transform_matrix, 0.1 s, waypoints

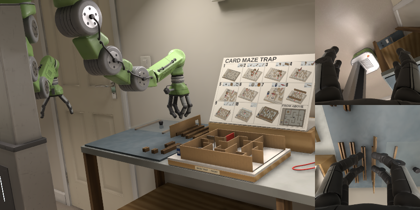R 614 -133 109, -2 0 -100, -1 100 0, 17, tips 18 -16 147, 18 17 146, -18 17 147, -18 -16 146. L 341 467 137, 0 0 -100, 83 -55 0, 126, tips 18 74 147, 18 -74 147, -18 -74 147, -18 74 147. Base. Camera -624 -1189 462, 71 68 -18, 68 -73 -10
right matrix: -1.000 -0.009 -0.017 0.614 -0.009 1.000 0.004 -0.133 0.017 0.004 -1.000 0.109; gripper: 0.017; thumb: 0.018 -0.016 0.147; index: 0.018 0.017 0.146; middle: -0.018 0.017 0.147; ring: -0.018 -0.016 0.146
left matrix: 0.553 0.833 -0.002 0.341 0.833 -0.553 0.001 0.467 0.000 -0.003 -1.000 0.137; gripper: 0.126; thumb: 0.018 0.074 0.147; index: 0.018 -0.074 0.147; middle: -0.018 -0.074 0.147; ring: -0.018 0.074 0.147
base: 0.000 0.000 0.000

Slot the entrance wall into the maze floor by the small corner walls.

right matrix: -1.000 0.001 -0.002 0.637 0.000 1.000 0.006 -0.109 0.002 0.006 -1.000 0.087
left matrix: 0.553 0.833 -0.002 0.341 0.833 -0.553 0.002 0.468 0.000 -0.003 -1.000 0.137
base: 0.001 0.000 0.000
